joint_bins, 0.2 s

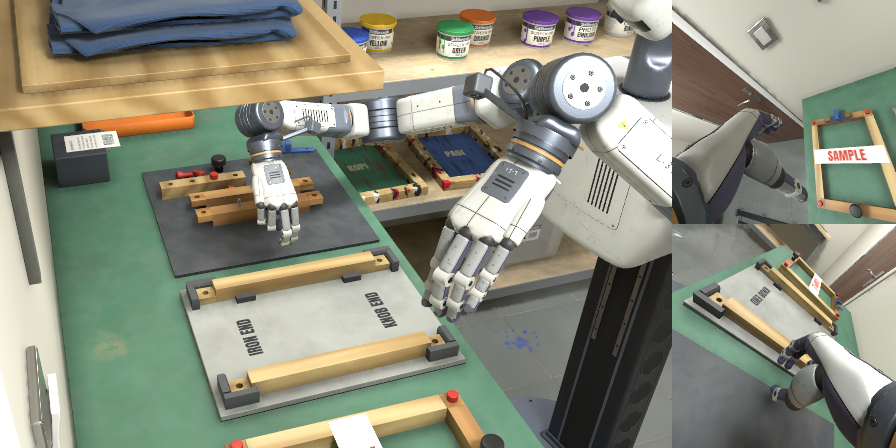R joints 38 53 -21 86 94 -93 -64, 521 -354 71, 0 1 -100, 17 99 1, 34, tips 15 24 124, 24 72 125, 6 72 125, -10 40 66, -21 39 59. L joints 110 41 -71 84 71 -102 50, 611 254 412, 0 0 -100, -97 -24 0, 96, tips 15 12 123, 21 -106 124, 4 -106 125, -13 -107 122, -28 -104 102. Torso joints 628. Base. Camera 1096 750 924, -44 -70 -56, -86 50 5

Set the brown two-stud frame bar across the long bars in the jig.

124 141 137 109 137 119 106 101 128 128 128 128 128 128 128 128 128 128 128 128 128 128 128 128 128 128 128 128 128 128 255 128 128 128 128 128 128 128 128 128 128 128 128 128 128 128 128 128 128 128
